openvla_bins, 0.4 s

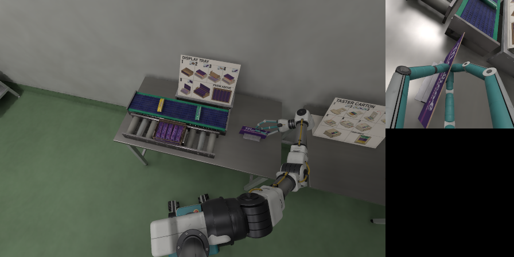R 443 4 1201, -74 14 66, 24 -86 45, 0, tips 0 -8 198, 4 2 199, -4 2 199. Base. Head -10 62. Camera 1110, -1 -47 -88

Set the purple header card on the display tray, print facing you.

128 103 81 128 128 128 24 128 128 128 128 128 128 128 128 128 128 128 128 128 128
